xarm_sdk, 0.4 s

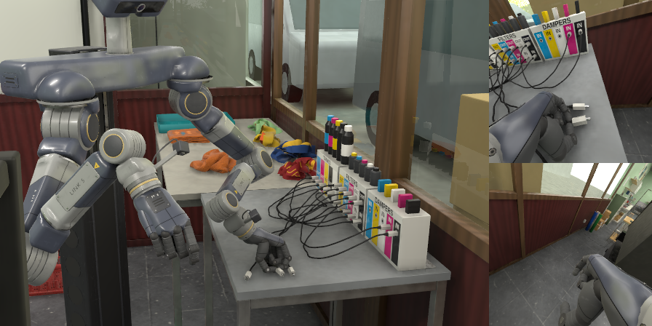R 447 -269 234, 11 24 -97, 91 -42 0, 36, tips 15 12 111, 15 82 113, 7 44 74, -10 40 66, -21 39 60. L 394 171 -5, 35 -15 -93, -38 -92 0, 0, tips 16 -38 104, 20 -53 106, 6 -43 70, -10 -41 62, -21 -40 56. Base. Camera 1071 -1014 692, -53 80 -28, 83 55 0
right.set_servo_cartesian([447.1, -269.2, 233.8, 180.0, -15.1, 64.9])
right.set_gripper_position(318)
right.move_thumb(15.1, 11.7, 111.5)
right.move_index(14.7, 81.7, 112.9)
right.move_middle(6.5, 43.5, 74.3)
right.move_ring(-9.7, 40.0, 66.4)
right.move_little(-20.9, 39.4, 59.8)
left.set_servo_cartesian([394.5, 171.4, -5.1, 179.8, -22.1, -22.5])
left.set_gripper_position(0)
left.move_thumb(16.4, -38.3, 104.4)
left.move_index(19.8, -53.3, 106.2)
left.move_middle(6.1, -43.4, 69.9)
left.move_ring(-9.9, -40.6, 62.0)
left.move_little(-20.9, -39.9, 56.4)
base.move(0.0, 0.0, 0.0)

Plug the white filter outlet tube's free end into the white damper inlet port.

right.set_servo_cartesian([447.1, -269.2, 233.8, 180.0, -15.0, 64.9])
right.set_gripper_position(319)
right.move_thumb(15.1, 12.0, 111.5)
right.move_index(14.6, 81.9, 113.0)
right.move_middle(6.4, 43.4, 73.7)
right.move_little(-21.2, 39.4, 59.5)
left.set_servo_cartesian([400.1, 179.4, 23.1, 178.8, -22.7, -19.4])
left.set_gripper_position(5)
left.move_thumb(18.7, -47.4, 99.9)
left.move_index(21.3, -42.8, 100.9)
left.move_middle(6.1, -43.4, 65.4)
left.move_ring(-9.8, -41.0, 58.3)
left.move_little(-20.8, -39.9, 54.2)
base.move(0.0, 0.1, 0.0)
